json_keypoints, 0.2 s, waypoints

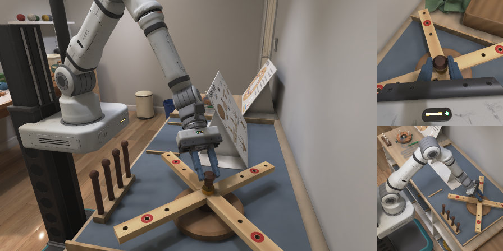R 604 -286 132, 38 -66 -65, -86 -50 0, 30. Base. Camera 663 -793 480, -20 90 -39, 98 21 -1
{"arm": {"points": [557.7, -206.6, 209.2, 625.4, -273.1, 131.4, 581.9, -298.5, 131.6]}, "base": [0.0, 0.0, 0.000]}

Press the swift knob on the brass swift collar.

{"arm": {"points": [558.0, -207.2, 205.9, 621.1, -275.6, 127.5, 586.2, -296.0, 127.6]}, "base": [0.4, 0.0, 0.000]}
